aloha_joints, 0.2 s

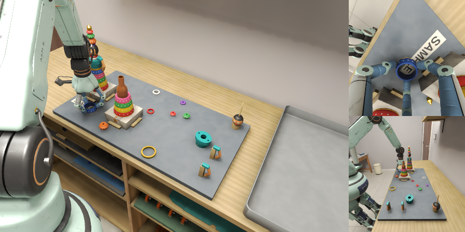R joints -35 40 104 -8 31 32, 386 291 38, 0 0 -100, 99 17 0, 50, tips 0 -35 146, 28 16 145, -28 16 145. Torso joints 286. Base. Camera -107 -354 678, 66 35 -67, 52 -85 7
[-0.616, 0.692, 1.816, -0.138, 0.538, 0.563, 0.35, 0.000, -0.035, 0.146, 0.028, 0.016, 0.145, -0.028, 0.016, 0.145, 0.286, 0.000, 0.000, 0.000]

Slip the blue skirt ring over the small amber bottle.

[-0.616, 0.691, 1.816, -0.138, 0.537, 0.563, 0.43, 0.000, -0.039, 0.147, 0.034, 0.019, 0.146, -0.034, 0.019, 0.146, 0.286, 0.000, 0.000, 0.000]
